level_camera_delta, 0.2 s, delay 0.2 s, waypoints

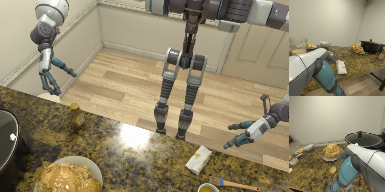R -340 736 767, 65 71 -27, -37 -1 -93, 104, tips 22 -5 154, 28 120 156, 6 118 155. L 414 882 584, -70 69 16, 42 22 88, 84, tips 22 14 152, 22 -126 154, 9 -54 93. Camera 1871, 2 73 68, 100 -3 0

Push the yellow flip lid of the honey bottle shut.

R500500501500500500515t500492498i502509497m501511499 L500500500500499499501t500499500i500497499m500500499
